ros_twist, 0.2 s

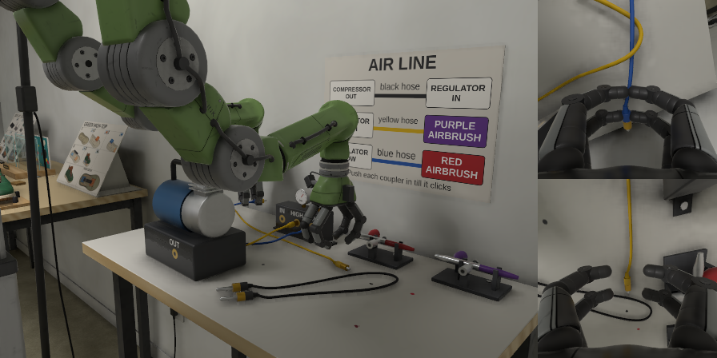R 519 -159 43, 0 0 -100, 98 -19 0, 38, tips 18 -27 131, 18 27 130, -18 28 131, -18 -28 131. L 617 207 41, 0 0 -100, 51 86 0, 0, tips 19 7 130, 18 -6 129, -18 -12 129, -18 10 129. Base. Camera -195 -702 362, 68 70 -20, 72 -70 0

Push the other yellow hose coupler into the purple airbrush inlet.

right_twist: {linear: {x: -0.005, y: -0.020, z: -0.072}, angular: {x: 0.00, y: 0.01, z: 0.29}}
right_gripper: {position: 0.028}
right_thumb: {thumb_x: 0.000, thumb_y: 0.010, thumb_z: 0.000}
right_index: {index_x: 0.000, index_y: -0.010, index_z: 0.000}
right_middle: {middle_x: 0.000, middle_y: -0.010, middle_z: 0.000}
right_ring: {ring_x: 0.000, ring_y: 0.010, ring_z: 0.000}
left_twist: {linear: {x: 0.000, y: 0.000, z: 0.000}, angular: {x: 0.00, y: 0.00, z: 0.00}}
left_gripper: {position: 0.000}
left_thumb: {thumb_x: 0.000, thumb_y: 0.000, thumb_z: 0.000}
left_index: {index_x: 0.000, index_y: 0.000, index_z: 0.000}
left_middle: {middle_x: 0.000, middle_y: 0.000, middle_z: 0.000}
left_ring: {ring_x: 0.000, ring_y: 0.000, ring_z: 0.000}
cmd_vel: {linear: {x: 0.000, y: 0.000}, angular: {z: 0.00}}
